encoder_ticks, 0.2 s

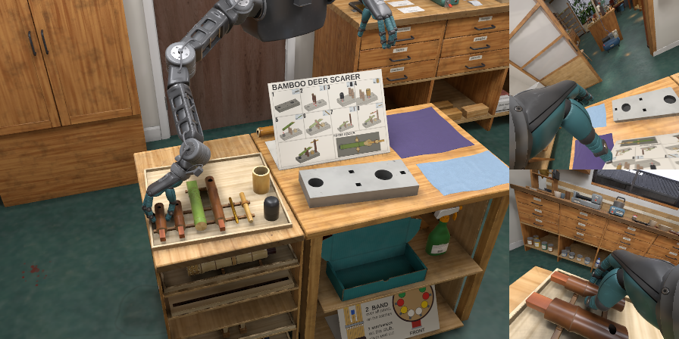R joints 46 67 -70 55 33 -61 127, 485 -798 767, 27 -25 -93, -33 -93 15, 27, tips 15 25 125, 21 66 126, 4 66 126, -13 66 122. L joints 98 18 -72 101 64 -103 76, 509 -24 1160, 0 0 -100, -100 0 0, 96, tips 15 12 123, 21 -106 124, 4 -106 125, -13 -107 122. Torso joints 385. Base. Camera 1637 -1176 1786, -69 43 -58, 54 84 -2
2576,2815,1253,2673,2426,1349,3491,27,15,25,125,21,66,126,4,66,126,-13,66,122,3168,2249,1234,3192,2781,878,2908,96,15,12,123,21,-106,124,4,-106,125,-13,-107,122,385,0,0,2048

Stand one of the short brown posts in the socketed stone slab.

2576,2814,1253,2673,2426,1349,3491,12,16,36,122,21,63,124,4,65,124,-13,64,121,3168,2249,1234,3193,2781,878,2908,96,15,12,123,21,-106,124,4,-106,125,-13,-107,122,385,0,0,2048
